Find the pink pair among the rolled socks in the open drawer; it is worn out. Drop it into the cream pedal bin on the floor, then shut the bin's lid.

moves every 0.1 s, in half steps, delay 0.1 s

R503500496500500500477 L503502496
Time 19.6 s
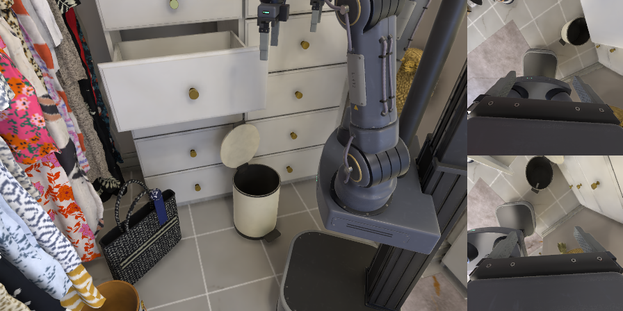C538 R576581545500600501532499595110e632529487 L526575465500600500532500595110e559529390

R490500494500494500500
R474502494500486500500
R457502492498478501500
R441500489498470501500
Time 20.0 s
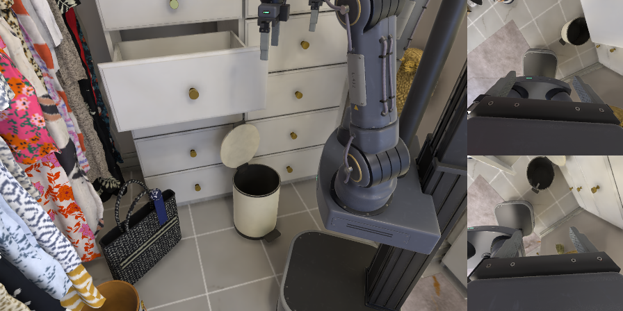C538 R571581545500600500524500597087e630529491 L526575465500600500532500595110e559529390

R431500488499464503500
R430502489499462503500
R428502490499462503500 L502502495
R430502489498462501500
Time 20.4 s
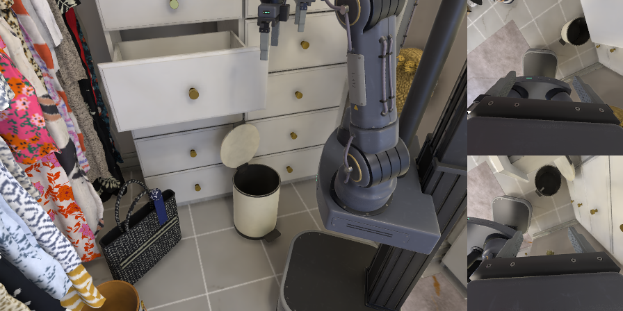C538 R558581543499600499500501600087e626530499 L526575465500600500532500595110e559529390

R429502487498462501500
R430502489499462503500
R430500489497462504500
R431500488497462502500
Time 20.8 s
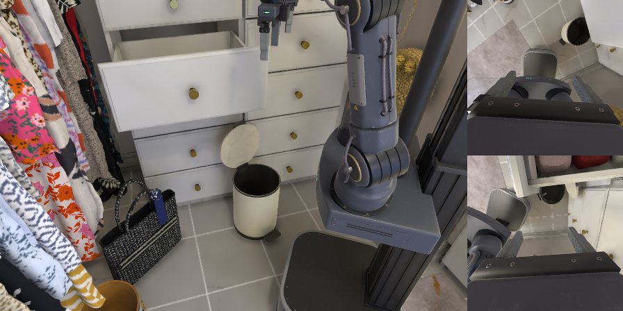C538 R543581542498600498471502596087e616533509 L526575465500600500532500595110e559529390

R431502488498462501500
R429502487499462503500
R432502490499464503500
R434504489499462503500
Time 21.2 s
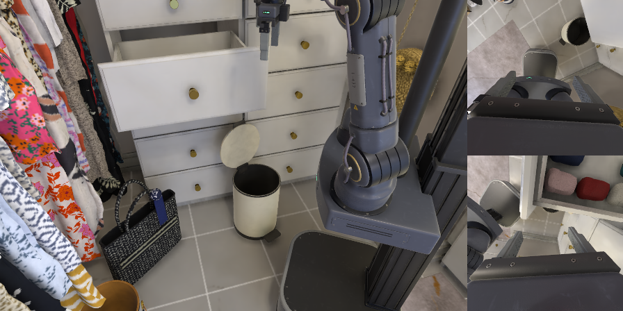C538 R527581540498600495443503582087e600539519 L526575465500600500532500595110e559529390

R437510490498462501500
R440514490498462501500
R445520492499462503500
R452522492499462503500
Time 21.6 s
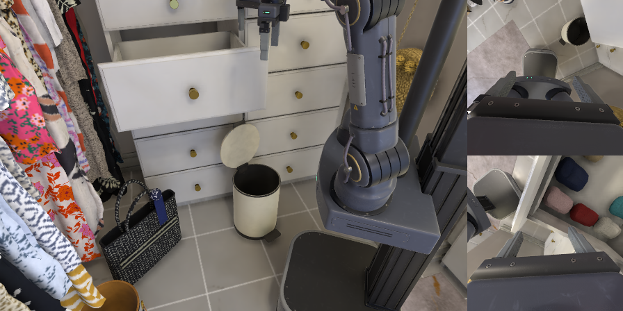C538 R513583539499600494422503562087e586545522 L526575465500600500532500595110e559529390

R456528495499462503500
R460534495498464501500
R466540496498462501500
R470544496499462503500e483536530
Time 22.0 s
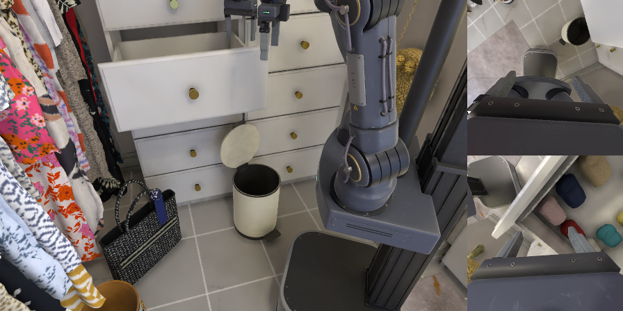C538 R505590538500600492407503538087e578550524 L526575465500600500532500595110e559529390

R475550500499462503500
R479558500499462503500
R487564501498464501500
R491570500498462501500
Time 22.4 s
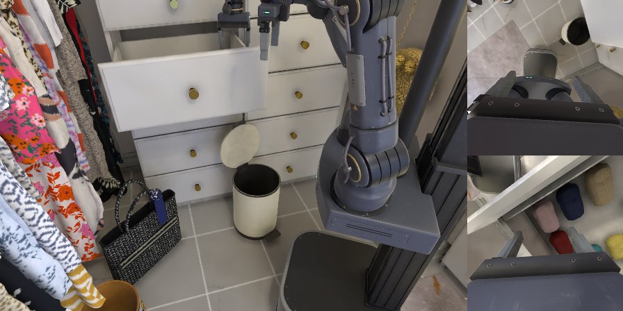C538 R500602539501600491401502511087e574556528 L526575465500600500532500595110e559529390

R497572502499462503500
R499570503499464503500
R501558502498472501500
R500544500498480501500
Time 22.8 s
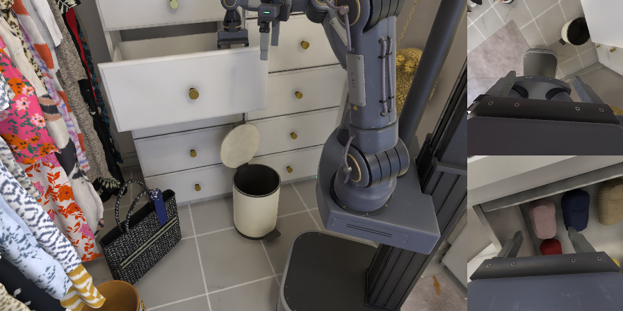C538 R499617540502600490401501485087e574560532 L526575465500600500532500595110e559529390

R499524498501488502500
R501510497
R501502497500500500500
hold
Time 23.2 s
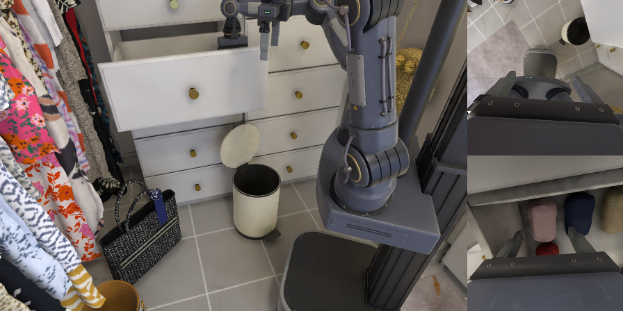C538 R499620540502600491402500479087e574561533 L526575465500600500532500595110e559529390

hold
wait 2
R501502493
hold
hold
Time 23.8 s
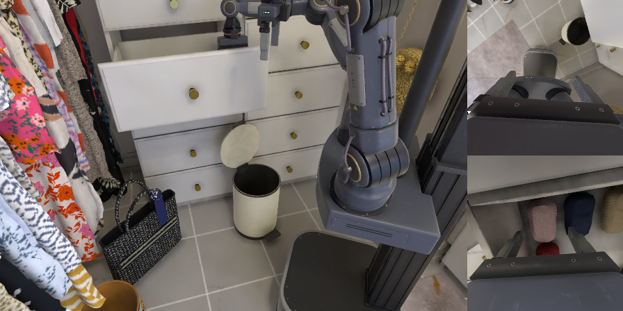C538 R499620540502600490402500479087e574561533 L526575465500600500532500595110e559529390

hold
R503520496
R505544497501500497500
R508566498499500494500
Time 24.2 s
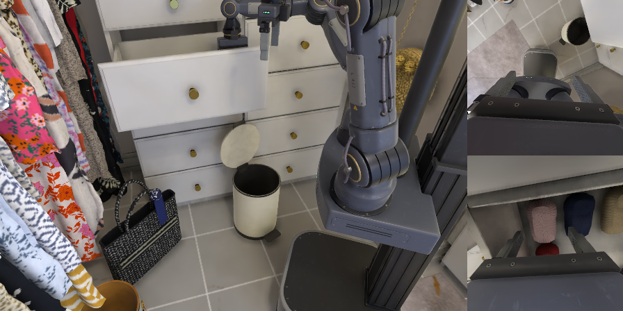C538 R500623540502600491402501479087e574562533 L526575464500600500532500595110e559529390

R508576498499500494500
R508572498500500496500
R506556499500500496500
R505542497e502530524
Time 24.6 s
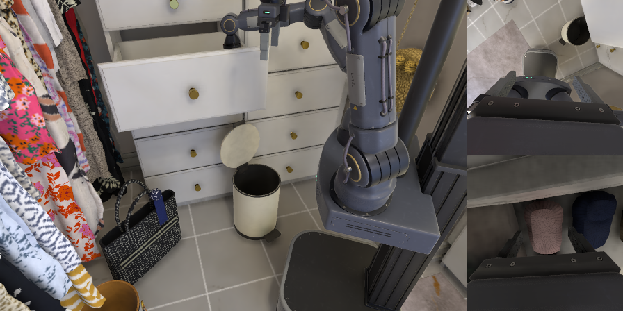C538 R501638540507599490402504479087e572566536 L526575465500600500532500595110e559529390

R503534496
R503518496
hold
R501500497
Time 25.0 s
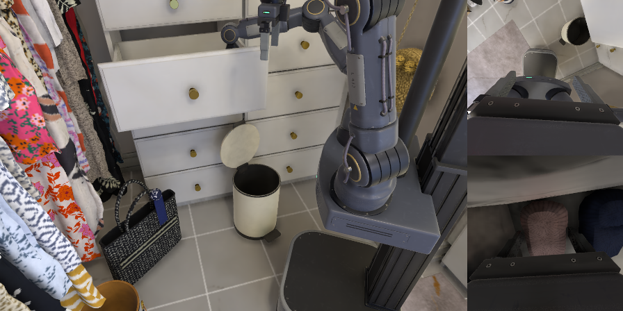C538 R501643540508599490402505479087e572569537 L526575465500600500532500595110e559529390

hold
R501502497500500500460
R501504497501500497460
R500506496502500499460
R500506496500500500500
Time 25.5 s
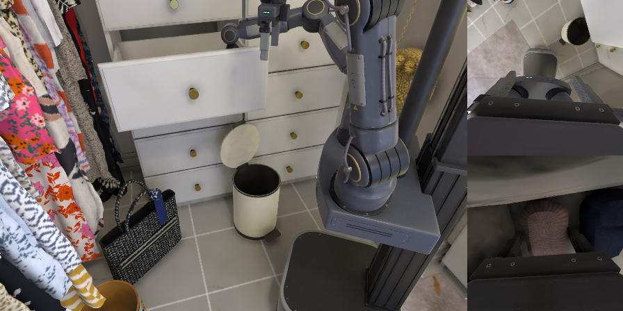C538 R502644540508599490402506479087e572569537 L526575465500600500532500595110e559529390

R501504497500500500460
R501502497500500500490
R501502497500500500490
R501502497500500500490
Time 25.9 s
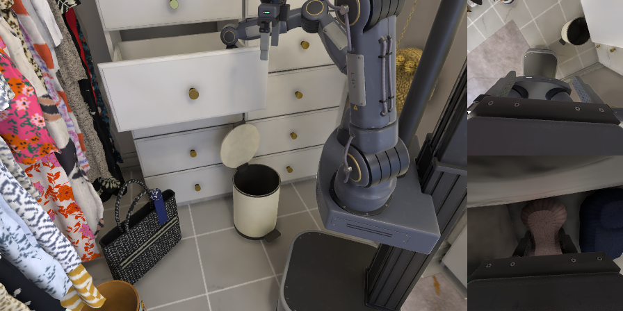C538 R501644540508599490402506479047e571569537 L526575465500600500532500595110e559529390

R501502497500500500490
R501500497500500500490
R501496497500500500490
R501478497501504502490
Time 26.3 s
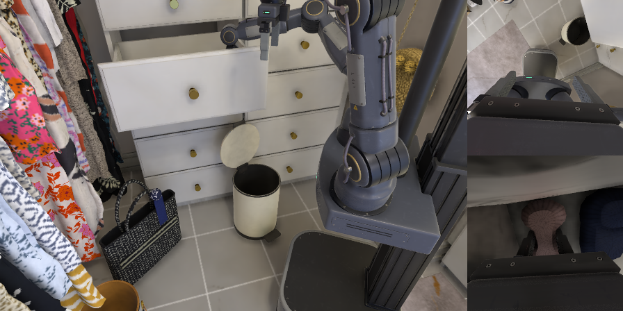C538 R501644540508599490402506479038e571569537 L526575465500600500532500595110e559529390

R499452498501508502490
R499422498501512502490
R497404499501516502490
R497392499501518502490
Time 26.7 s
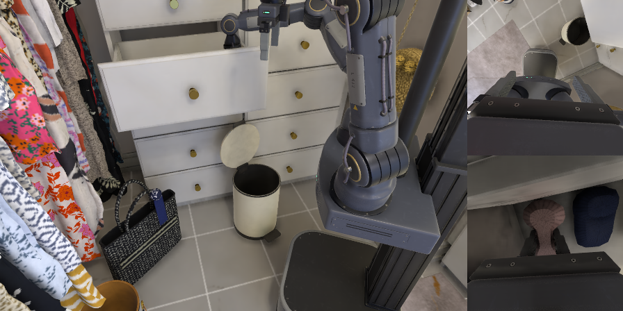C538 R501629541506599490401505488030e573563534 L526575465500600500532500595110e559529390

R498392501502518499490
R506390503502520499490
R516394507501520502490
R536404514501522502496
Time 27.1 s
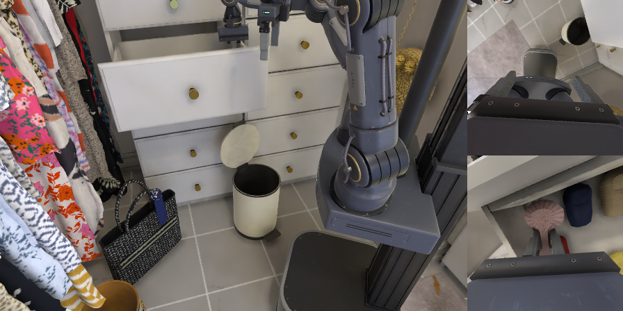C538 R501608542504599490400505501017e574558530 L526575464500600500532500595110e559529390

R558416522501526502500e554476511
R578448529503524501500
R593474535503522501500
R598504532501520502500
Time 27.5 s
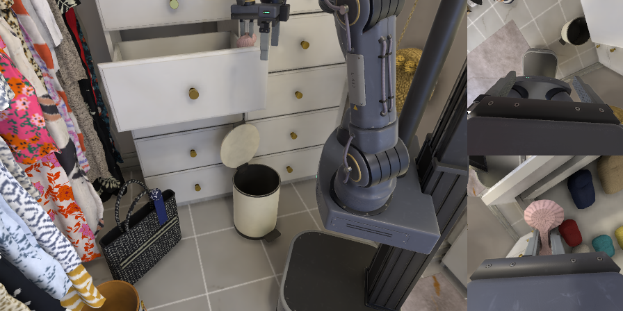C538 R518593549501600491402503520018e590548529 L526575465500600500532500595110e559529390

R596528528501520502500
R586554518500520500500
R573574512500518500500
R557590503501516502500
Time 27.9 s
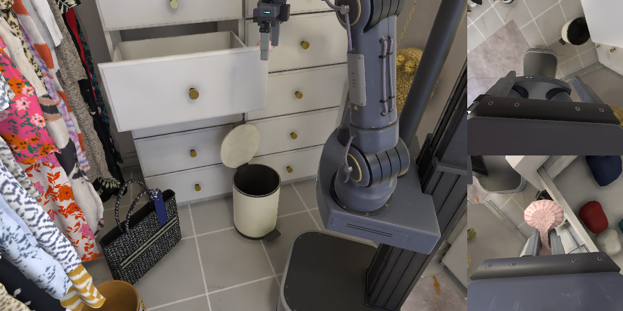C538 R536603554499600491406502534018e608541525 L526575464500600500532500595110e559529390

R544600496503514501500
R530606488502512499500
R519606485500510500500
R514610483501510502500
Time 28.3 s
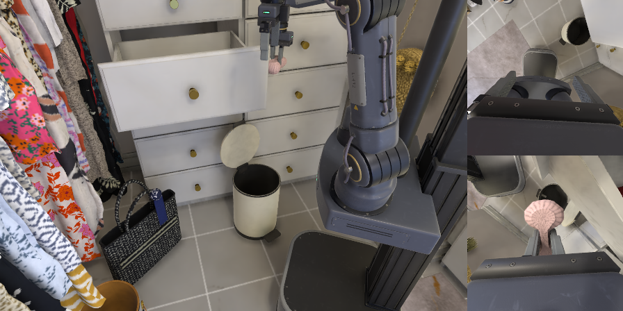C538 R543623553498600492409501542018e612540523 L526575464500600500532500595110e559529390

R511608482501510502500
R511608482501510502500e491538549
R509608483501510502500
R505612484501508502500
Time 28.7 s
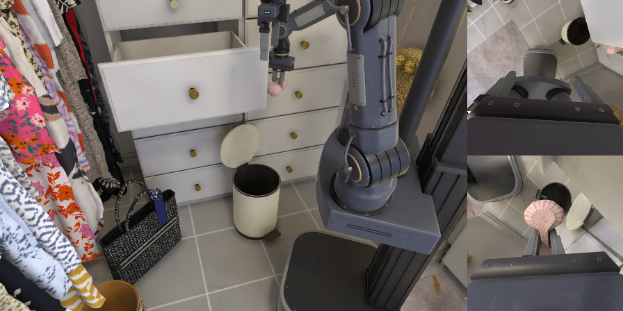C538 R546646551496600493413500549018e610544528 L526575465500600500532500595110e559529390

R503610485500508500500
R501612486502508499500
R499610489503508501500
R496610489501508502500
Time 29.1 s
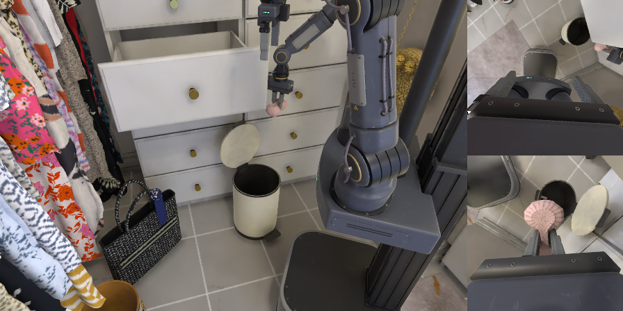C538 R546673548495600493416500555018e600556540 L526575465500600500532500595110e559529390

R495608491501508502500
R492610493503508501500
R489612492503508501500
R485612494500508500500
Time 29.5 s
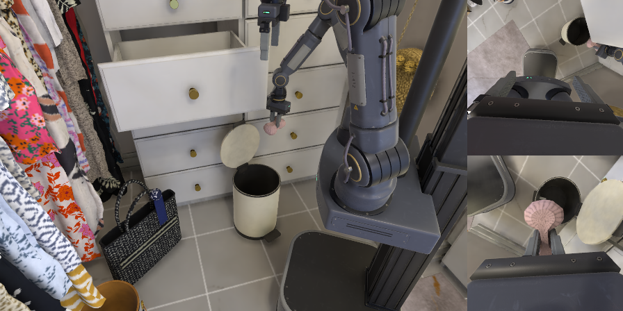C538 R544697547494600494420499560018e587570546 L526575465500600500532500595110e559529390

R485610494500506500500e468606536
R485608497503506501500e474606531
R482610496503506501500e474610524
R480608497501506502500e478612517
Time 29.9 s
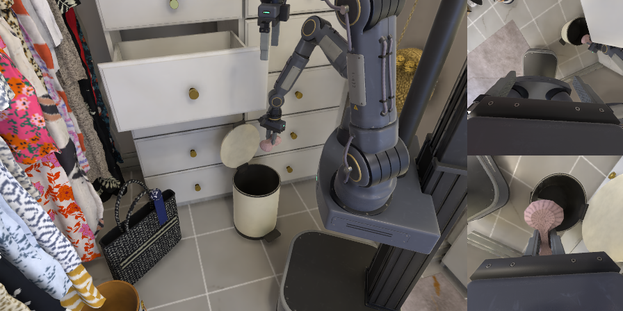C538 R541718547494600494422499563018e578585549 L526575465500600500532500595110e559529390

R482606496501506502500e487614514
R482606496501506502500e498620513
R483608498503506501500e507628508
R482606496503506501500e512628500
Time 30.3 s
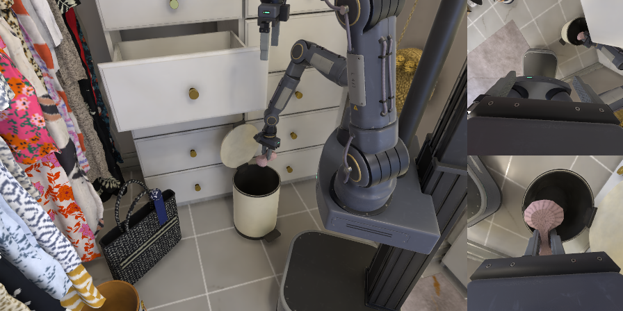C538 R536744548493600495426499567018e569613549 L526575465500600500532500595110e559529390

R482606496501506502500e519632494
R482608496501506502500
R481606499501506502500
R485596497503506501500
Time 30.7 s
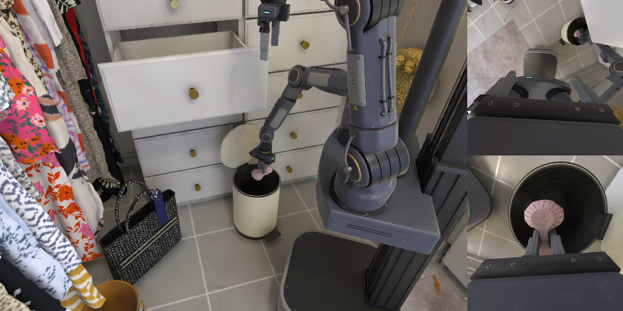C538 R532768548493600495429498570018e570638544 L526575465500600500532500595110e559529390

R486580496503506501500
R489558497
R495540498500502500500
R498518497
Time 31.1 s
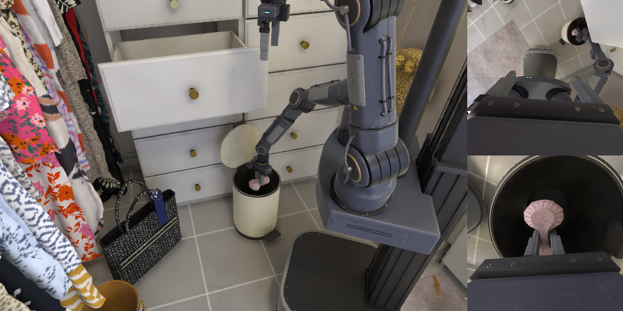C538 R529782548493600496431498572018e572656535 L526575465500600500532500595110e559529390

hold
hold
hold
hold
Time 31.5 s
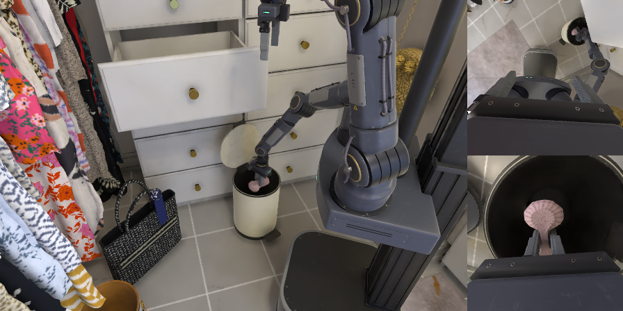C538 R529783548493600496431498572018e572657534 L526575465500600500532500595110e559529390

hold
R501494497
hold
hold
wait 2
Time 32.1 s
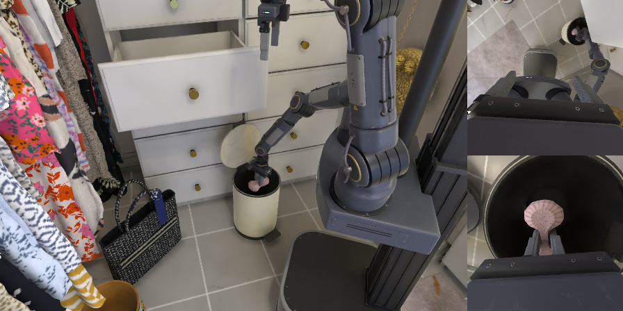C538 R529783548493600495431498572018e572657534 L526575465500600500532500595110e559529390

R503496496501500502540
R503496496501500502540
R503496496500500500540
R502496495500500500540
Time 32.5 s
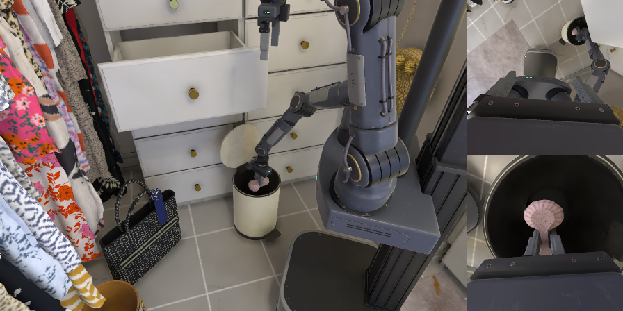C538 R529783548492600496431498572026e572657534 L526575465500600500532500595110e559529390

R502496495502500499540
R502496495502500499536
hold
hold
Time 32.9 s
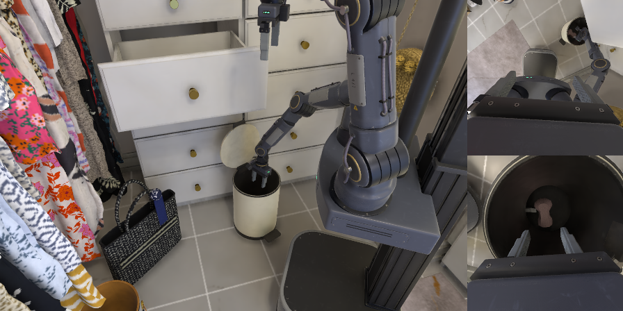C538 R529783548493600496431498572058e572656534 L526575465500600500532500595110e559529390

hold
hold
hold
hold
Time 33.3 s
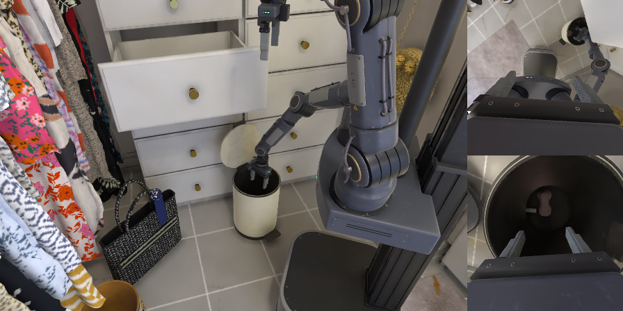C538 R529783548493600496431498572078e572657534 L526575465500600500532500595110e559529390

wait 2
R497474504498504505500
R491448512497506511500
R484420520495508516500
R480404521495510519500
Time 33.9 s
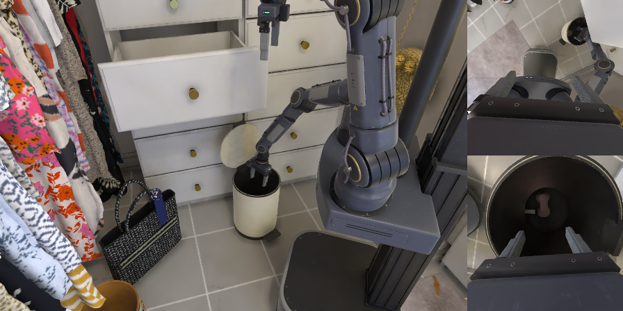C538 R528776550487599495433496574078e574647542 L526575465500600500532500595110e559529390

R476390527494512522500
R477390524494512522500
R478390526494512522500
R475392525494512522500
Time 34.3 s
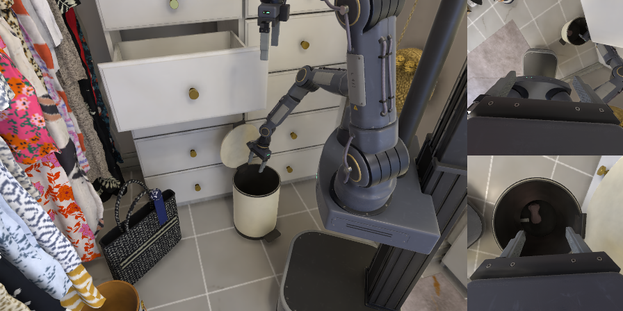C538 R524756556473596492440490579078e579632551 L526575465500600500532500595110e559529390

R476392527494512522500
R478392526494512522500
R478392526494510522500
R476390527492510523500
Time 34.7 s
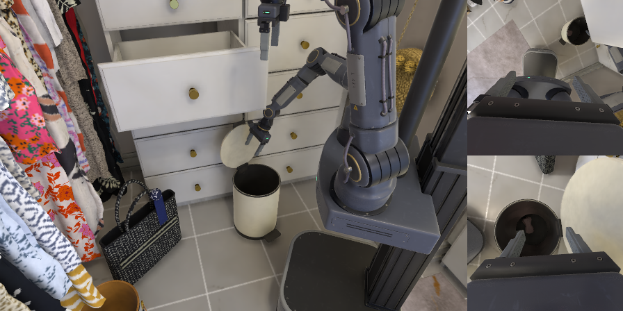C538 R519733563458590491450485585078e590617558 L526575465500600500532500595110e559529390

R472392532492512523500e581502514
R469400538493512520500
R465428547495508516500
R460458552497506511500
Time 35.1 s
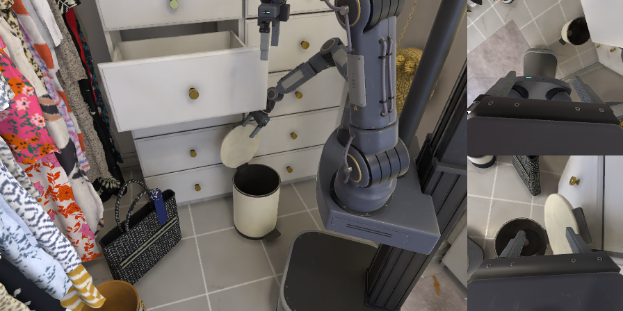C538 R513710571443582491460482590078e603609560 L526575465500600500532500595110e559530390

R465498545498504505500
R473528529
R486548512501500502500
R498548497504500503500
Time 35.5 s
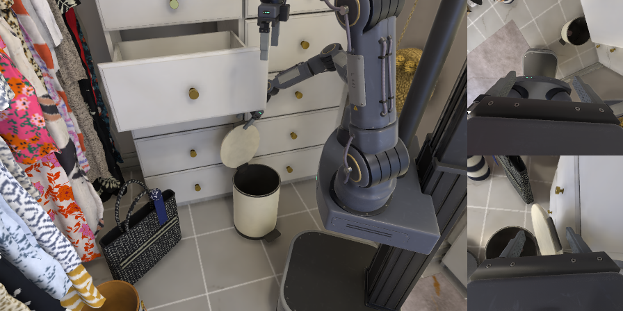C538 R506707581439579491464481591078e602617560 L526575465500600500532500595110e559529390

R513530479507500505500
R525510463511500508500
R535504448515500510500
R540508436515500510500
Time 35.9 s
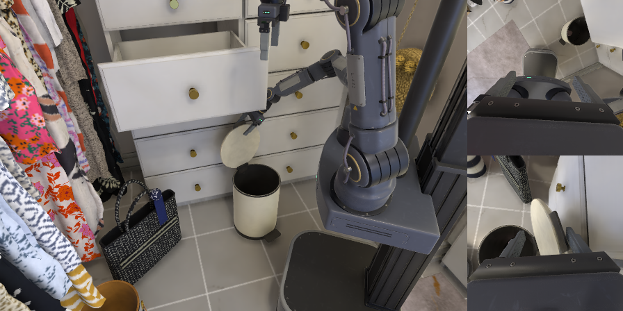C538 R509714577435576496465475590078e606619560 L526575465500600500532500595110e559529390

R547518421513498511500
R553528411513498511500
R555538410517496509500
R552544409519492510500
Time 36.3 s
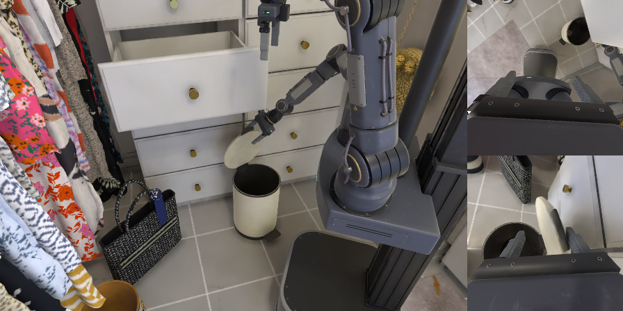C538 R520719562429571504467462586078e610615561 L526575465500600500532500595110e559529390

R548556414521490509500
R545566417521490509500
R543576421521492509500
R540580429521492509500
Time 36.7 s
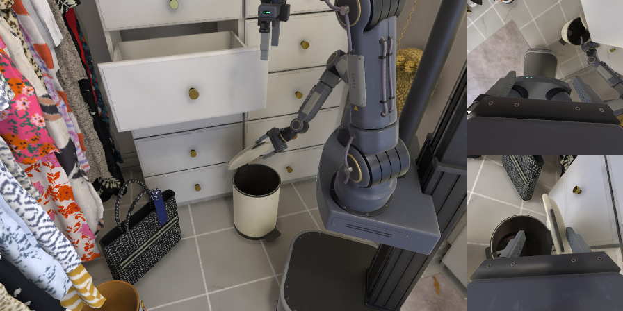C538 R532731545424564511464446576078e613630559 L526575465500600500532500595110e559530390

R535584439521492509500e540610461
R534588446523492508500e538608453
R530590456523492508500
R523586464520492507500
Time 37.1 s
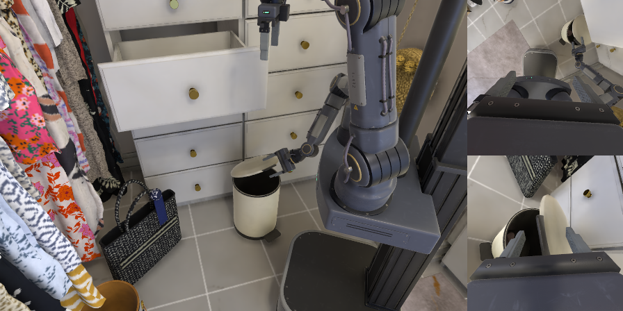C538 R539750533420557516464432564078e618653549 L526575465500600500532500595110e559529390

R517568472516494505500
R513552481513496502500
R508538489507498501500
R503528494
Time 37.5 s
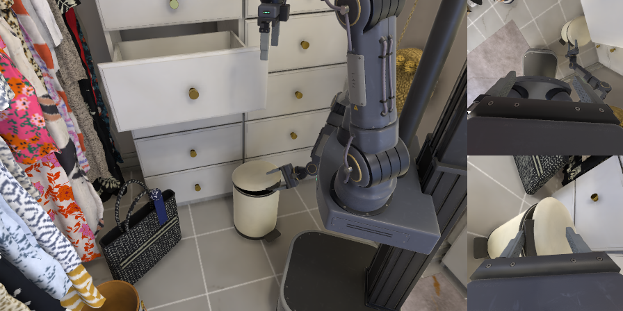C538 R543763529417553519464425555078e617663543 L526575465500600500532500595110e559529390

R500520496502500499500
R499516498
R499510498
R500508500
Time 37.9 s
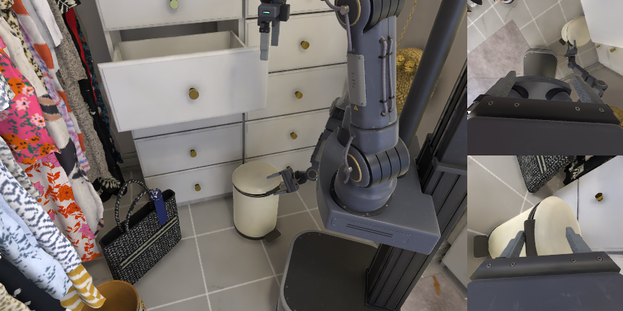C538 R543768528417553519464424554078e616667539 L526575465500600500532500595110e559529390

R500506500
R500506500
R499506498
R501506497
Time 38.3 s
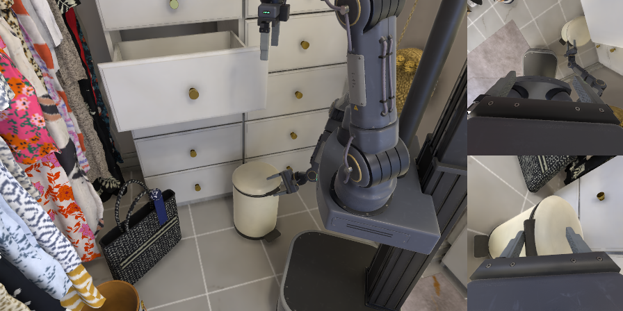C538 R543770528417553519463424554078e615667539 L526575465500600500532500595110e559529390

R501506497
R501506497
R499506498
R503506496
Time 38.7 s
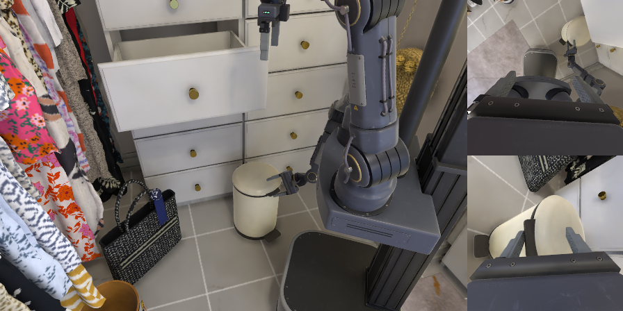C538 R543771528417553519464424554078e615669538 L526575465500600500532500595110e559529390

R518504483e516508491
R536498466
R550478451
R554460449
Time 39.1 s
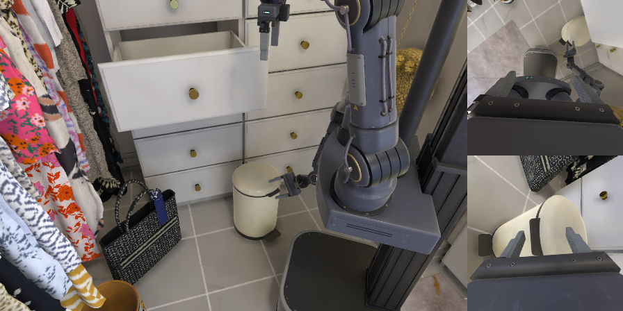C538 R547772525417553519464424554078e618670536 L526575465500600500532500595110e559529390

R545458458
R530470472
R515484482
hold
